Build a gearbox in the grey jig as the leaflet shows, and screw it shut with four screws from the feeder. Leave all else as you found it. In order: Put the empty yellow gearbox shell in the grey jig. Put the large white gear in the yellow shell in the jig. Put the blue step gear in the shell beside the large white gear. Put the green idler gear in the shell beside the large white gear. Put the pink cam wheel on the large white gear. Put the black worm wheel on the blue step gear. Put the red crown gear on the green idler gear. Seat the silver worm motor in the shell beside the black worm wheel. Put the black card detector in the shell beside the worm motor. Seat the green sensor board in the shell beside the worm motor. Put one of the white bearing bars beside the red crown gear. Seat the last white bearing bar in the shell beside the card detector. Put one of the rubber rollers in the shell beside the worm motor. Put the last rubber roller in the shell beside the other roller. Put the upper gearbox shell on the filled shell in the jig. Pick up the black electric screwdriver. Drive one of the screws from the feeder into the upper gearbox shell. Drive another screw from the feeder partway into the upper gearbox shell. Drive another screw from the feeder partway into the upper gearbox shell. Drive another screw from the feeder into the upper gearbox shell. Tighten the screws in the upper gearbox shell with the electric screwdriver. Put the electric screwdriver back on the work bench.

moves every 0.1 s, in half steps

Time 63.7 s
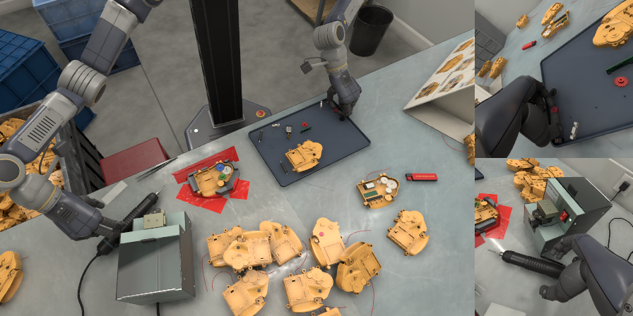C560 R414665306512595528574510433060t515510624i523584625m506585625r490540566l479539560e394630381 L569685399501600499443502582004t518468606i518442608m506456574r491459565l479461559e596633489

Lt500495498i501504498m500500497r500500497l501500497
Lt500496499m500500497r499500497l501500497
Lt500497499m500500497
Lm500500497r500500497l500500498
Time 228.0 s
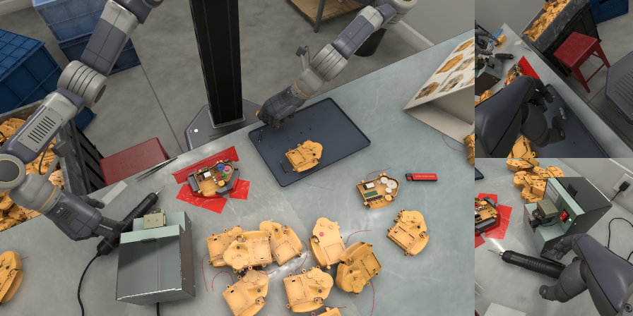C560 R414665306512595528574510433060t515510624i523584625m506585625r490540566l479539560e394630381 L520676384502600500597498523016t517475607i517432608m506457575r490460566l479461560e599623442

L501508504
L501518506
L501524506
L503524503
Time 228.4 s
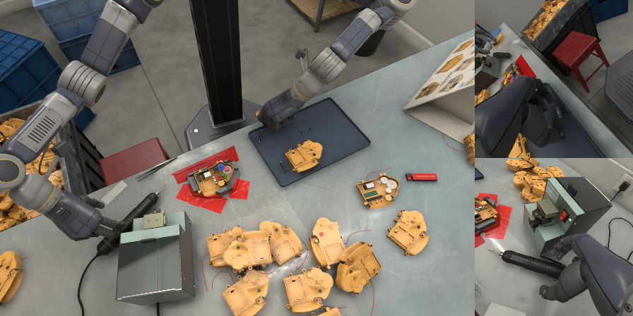C560 R414665306512595528574510433060t515510624i523584625m506585625r490540566l479539560e394630381 L520680385502600500597498524016t517475607i517432608m506457575r490460566l479461560e598624443

L502518501
L500512502
L500506502e499498496
hold
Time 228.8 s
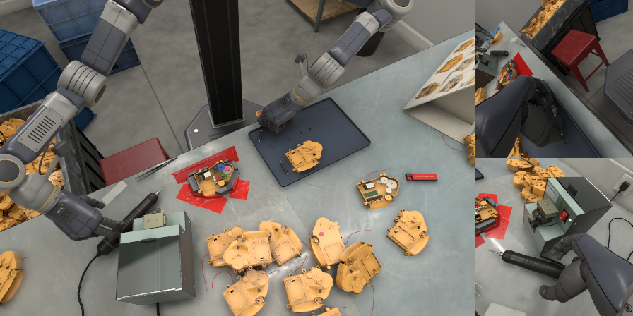C560 R414665306512595528574510433060t515510624i523584625m506585625r490540566l479539560e394630381 L520683385502600500597498524016t517475607i517432608m506457575r490460566l479461560e598626444

hold
Lt500495500i500504500
Li501505500
Li501505500
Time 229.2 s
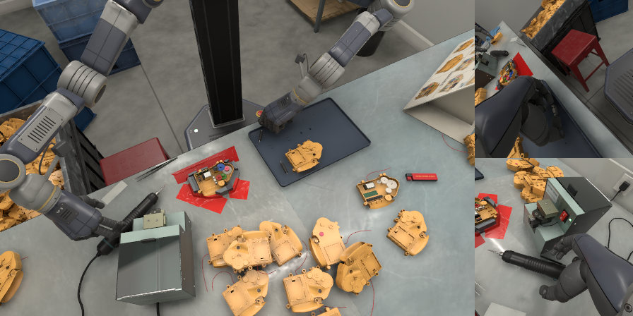C560 R414665306512595528574510433060t515510624i523584625m506585625r490540566l479539560e394630381 L520683385502600500597498524011t517472607i517435608m507457575r490460566l479461560e598625444

Lt501497499i501505500
Li500505500
Lt500502499i500502499m500500499
Lt500499498i501503497m500500498r500499498l500499498
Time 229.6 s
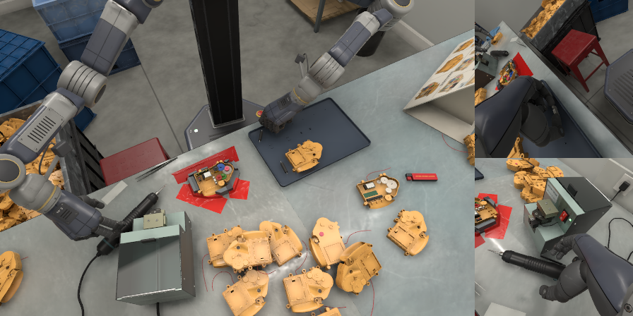C560 R414665306512595528574510433060t515510624i523584625m506585625r490540566l479539560e394630381 L520683385502600500597498524009t518471607i518438609m507457574r490460566l479461560e598625444

L500500502t500496498i501504497m500500497r500500497l500500497
Lm500500497l501500497
Lt500495498i500506498m500500497r500500497l501500497
Lm500500497r500500497
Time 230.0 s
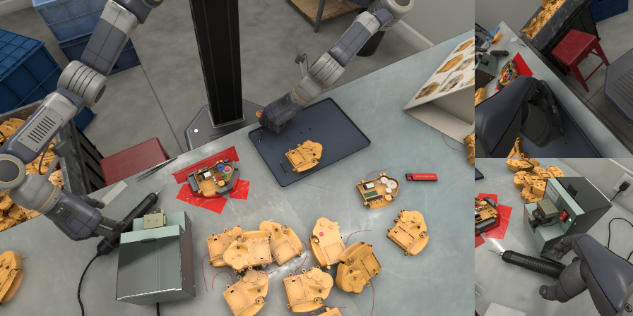C560 R414665306512595528574510433060t515510624i523584625m506585625r490540566l479539560e394630381 L520683385502600500597498524009t518471607i518437608m507457571r490460563l479461556e598625444

Lm500500497l500500498
Lm500500497r500500497l500500498
L500498502
L500492502i501507497m500500497r500499497l500499498
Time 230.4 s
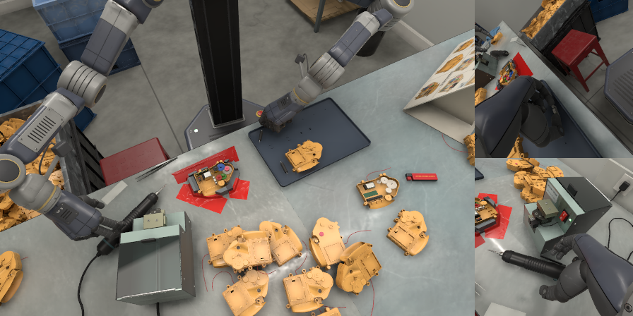C560 R414665306512595528574510433060t515510624i523584625m506585625r490540566l479539560e394630381 L520683385502600500597498524009t518471607i518437608m507457567r491460559l479461554e598625444

L500484502
L498470500500498500500m500500497l500499498
L495460497502494501500m500499498r499499498
L484462487502484501500
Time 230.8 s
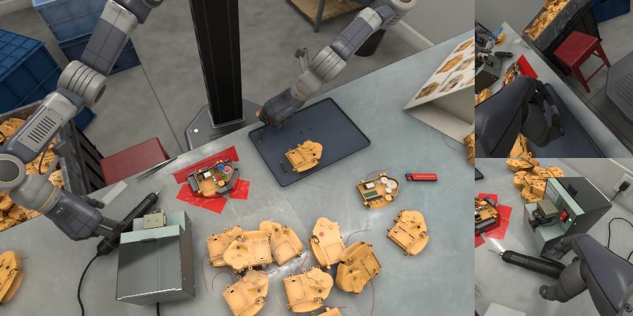C560 R414665306512595528574510433060t515510624i523584625m506585625r490540566l479539560e394630381 L519677384502600501597498526009t518471607i518437608m507456564r490459557l479459552e599623443

L473470476504476501500e494480467
L467486469504470501500t499496498m500499499r500498499l500499499e488484460
L466496465504464501500
L464500466505464503500
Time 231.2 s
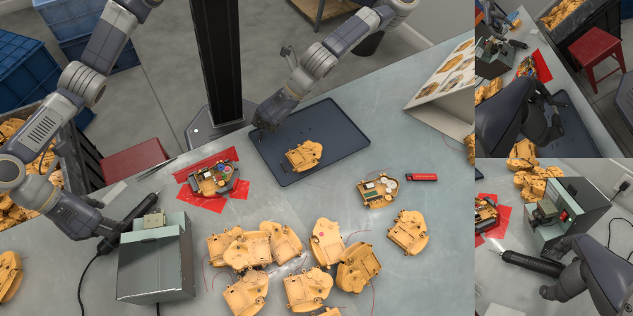C560 R414665306512595528574510433060t515510624i523584625m506585625r490540566l479539560e394630381 L512673378500600505588497547010t518471607i518437608m507455563r490457556l478458551e596620435

L464500466505464503500
L464502466503462503500
L464502466503462503500
L465500468503464503500
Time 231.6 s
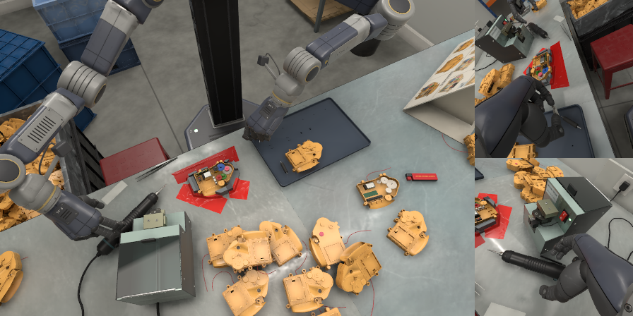C560 R414665306512595528574510433060t515510624i523584625m506585625r490540566l479539560e394630381 L504674370496600508572497569010t517471607i518437608m507455563r490457556l478458551e591621426

L465500468503464505500e468504463
L464500466503464505500
L466500465503464503500
L465500468503462503500
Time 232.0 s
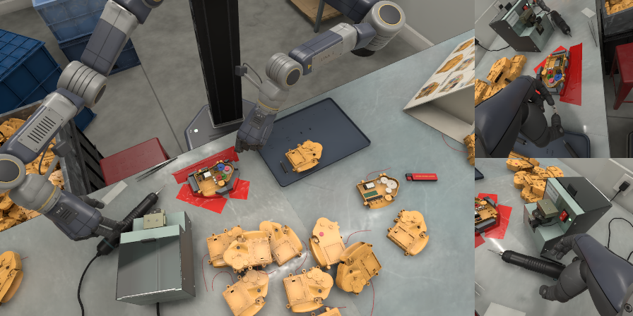C560 R414665306512595528574510433060t515510624i523584625m506585625r490540566l479539560e394630381 L496674361490599509550497586010t517471607i518437608m507455563r490457556l478458551e583622418

L465500468501462506500
L465500468500464506500
L467500467501464506500
L467500467501464506500e451506469
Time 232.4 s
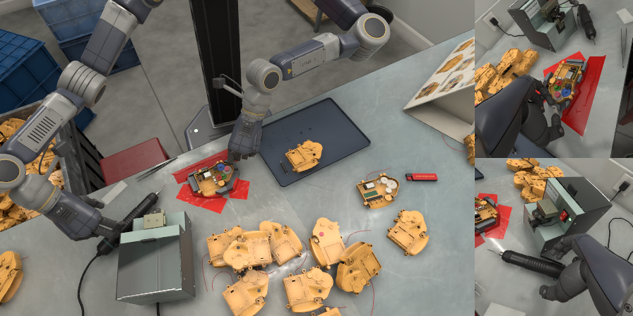C560 R414665306512595528574510433060t515510624i523584625m506585625r490540566l479539560e394630381 L487674353484598508524497597010t517471607i518437608m507455563r490457556l478458551e573626411

L465500468500464506500e449504470
L465500468500464506500e446506473
L465502468500464506500e442506474
L465500468499462504500e440502474
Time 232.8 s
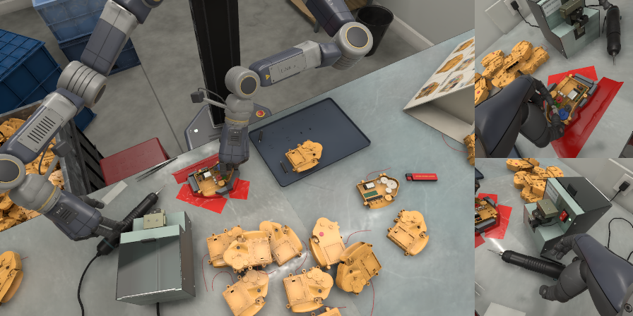C560 R414665306512595528574510433060t515510624i523584625m506585625r490540566l479539560e394630381 L479675345478597503497496600010t517471607i518437608m507455563r490457556l478458551e562627405

L465500470499462504500e438500476
L465498468498464507500
L465500468498466507500
L466502471497466505500
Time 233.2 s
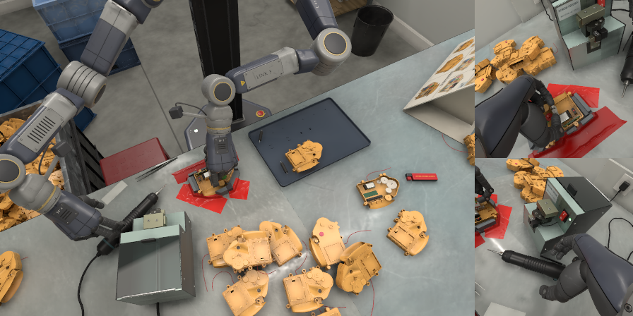C560 R414665306512595528574510433060t515510624i523584625m506585625r490540566l479539560e394630381 L471675337473596496469496595010t517471607i518437608m507455563r490457556l478458551e547627401

L471504474497468505500
L479510483499478502500
L489516490498488500500
L497510497498494500500
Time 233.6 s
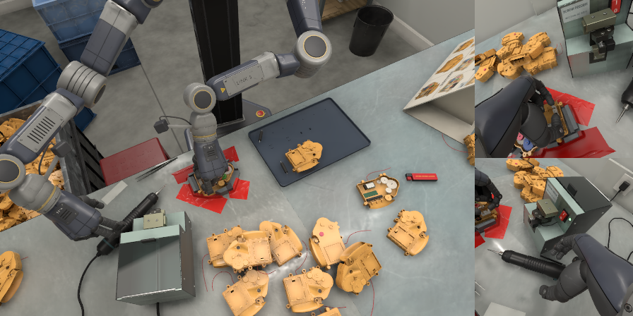C560 R414665306512595528574510433060t515510624i523584625m506585625r490540566l479539560e394630381 L466677332473596490453496588010t517471607i518437608m507455563r490457556l478458551e537627399

L500502502
hold
hold
L500500502498504500500
L500502502495506503500
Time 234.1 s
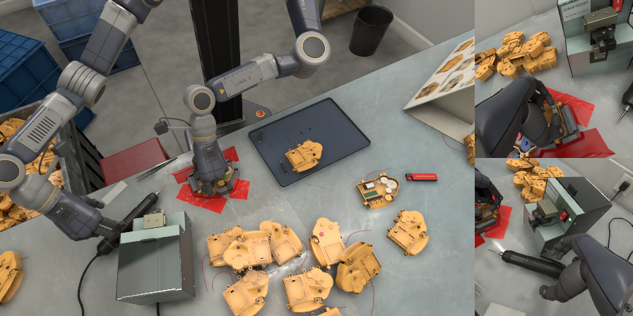C560 R414665306512595528574510433060t515510624i523584625m506585625r490540566l479539560e394630381 L465678332473596489453497588010t517471607i518437608m507455563r490457556l478458551e537627399

L500502502493508504500
L500504502495508503500
L500506502
L500508502e500498498
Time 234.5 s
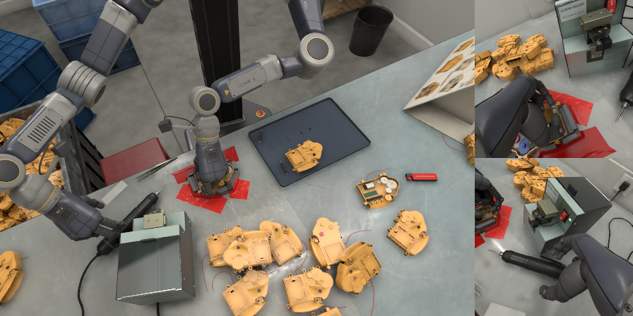C560 R414665306512595528574510433060t515510624i523584625m506585625r490540566l479539560e394630381 L465679332470594487457499590010t517471607i518437608m507455563r490457556l478458551e539629400

hold
hold
hold
L503498503
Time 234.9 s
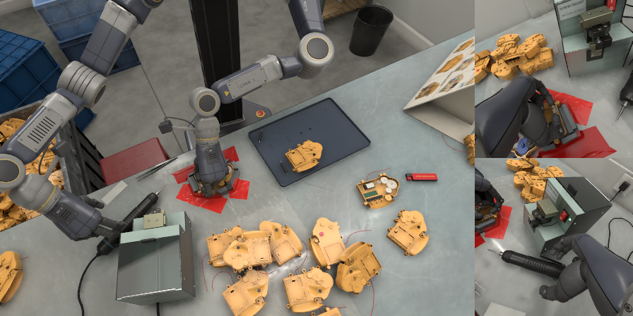C560 R414665306512595528574510433060t515510624i523584625m506585625r490540566l479539560e394630381 L465680332470594487457499590010t517471607i518437608m507455563r490457556l478458551e540629400

hold
L503500503500500498500
L500500502502500493500t498496498
L499498502507500488500
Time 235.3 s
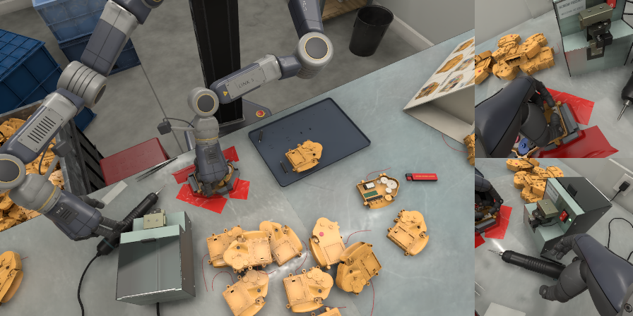C560 R414665306512595528574510433060t515510624i523584625m506585625r490540566l479539560e394630381 L466680332473596489457499590004t516468605i519442606m507455563r490457556l478458551e539628400

L496498501509500485500t501496498i501504499
L498500500509498485500t502497499i500503500
L499500502506500492500t502497499
Lt501497500i500504499
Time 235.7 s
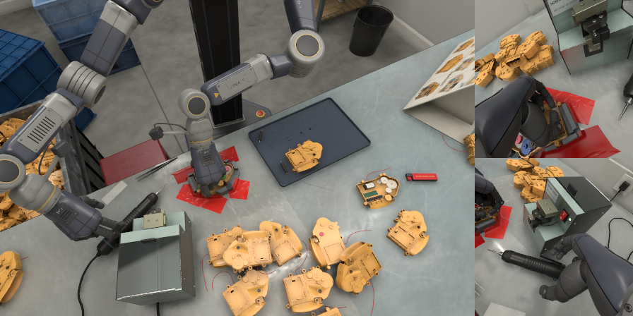C560 R414665306512595528574510433060t515510624i523584625m506585625r490540566l479539560e394630381 L465680332481598494457497590000t518464604i519443607m507455563r490457556l478458551e533625398

L499498504500500500500
Li501505499
Lt500498500
L499496504i501505499
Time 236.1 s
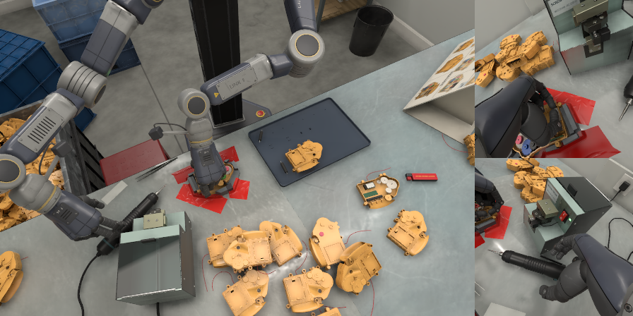C560 R414665306512595528574510433060t515510624i523584625m506585625r490540566l479539560e394630381 L466680332482598494457497590000t518462604i519445607m507455563r490457556l478458551e533625398

L499492504t500498500
L499492504i500504499
Lt500496499i500504499
hold
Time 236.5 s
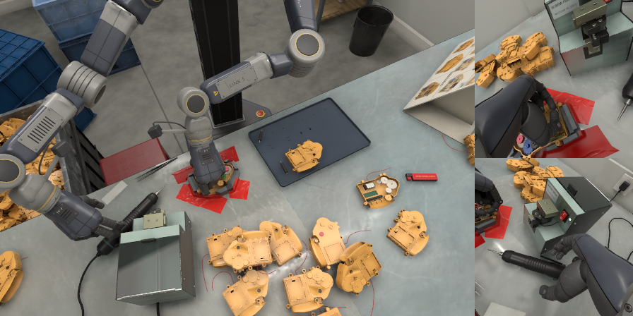C560 R414665306512595528574510433060t515510624i523584625m506585625r490540566l479539560e394630381 L465679332481598494457497590000t518462606i519447607m507455563r490457556l478458551e533625398

L501500504t501495498i501504499
Lt501495497
L501500504497502503500
L499502504494502508500
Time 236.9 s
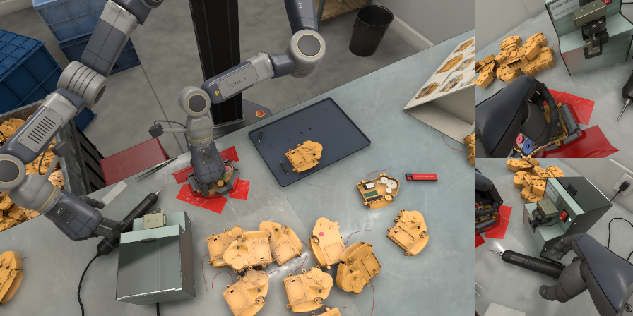C560 R414665306512595528574510433060t515510624i523584625m506585625r490540566l479539560e394630381 L465679332480598492458498591000t518462606i520447607m507455563r490457556l478458551e534625398

L500502506493504512500
L500504506491506515500
L500508506493504512500
L498510507496502509500
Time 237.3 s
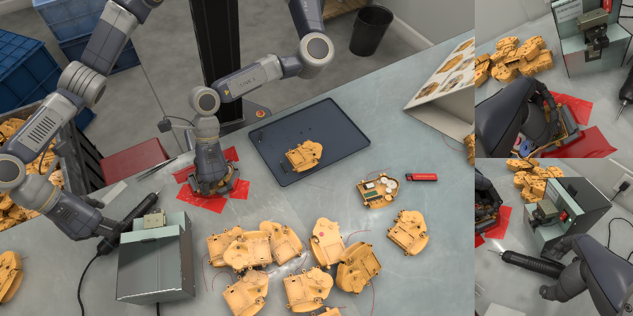C560 R414665306512595528574510433060t515510624i523584625m506585625r490540566l479539560e394630381 L465679332471595488460500592000t518462606i520446607m507455563r490457556l478458551e539629400

hold
hold
L496504509
hold
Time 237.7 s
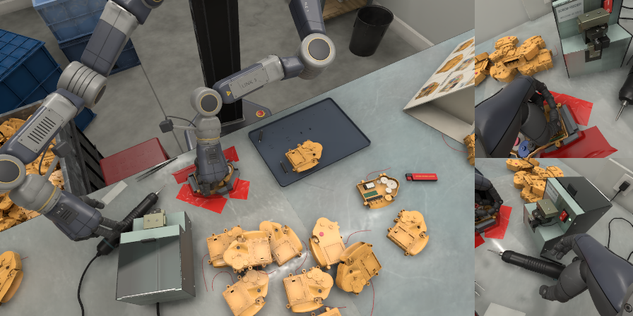C560 R414665306512595528574510433060t515510624i523584625m506585625r490540566l479539560e394630381 L465679332470594487460499592000t518461605i520445608m507455563r490457556l478458551e540629400

L498504509
Le500494498
L496504509504500493500
L494504508509500487500
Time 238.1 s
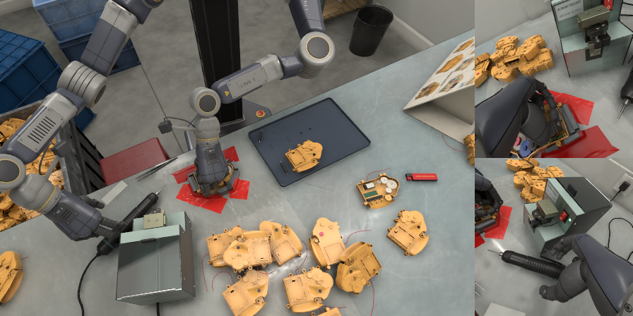C560 R414665306512595528574510433060t515510624i523584625m506585625r490540566l479539560e394630381 L466680332473596489460499592000t518461605i520445608m507455563r490457556l478458551e539628400

L492504508509500485500
L492504508509500485500
Lt500498499
L494502510503502497500
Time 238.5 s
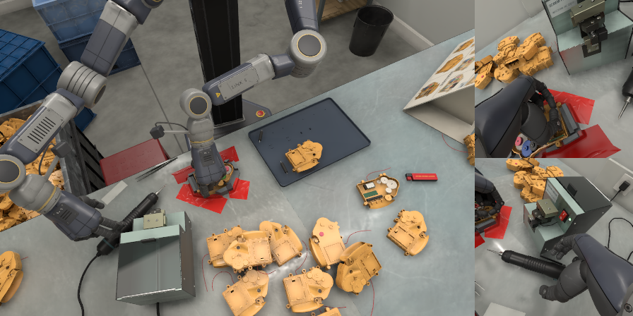C560 R414665306512595528574510433060t515510624i523584625m506585625r490540566l479539560e394630381 L466680332481598494459498591000t518460605i519444609m507455563r490457556l478458551e534625398

hold
L494502510500500500500i500508496
hold
Li501508496
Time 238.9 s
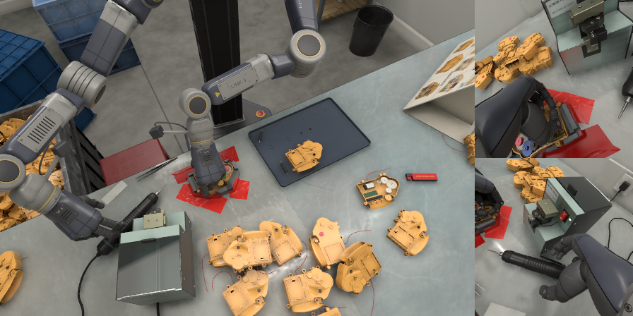C560 R414665306512595528574510433060t515510624i523584625m506585625r490540566l479539560e394630381 L465680332481598494459498591000t518460605i518444608m507455563r490457556l478458551e534625398

hold
L496498509
L496494509
L496494509
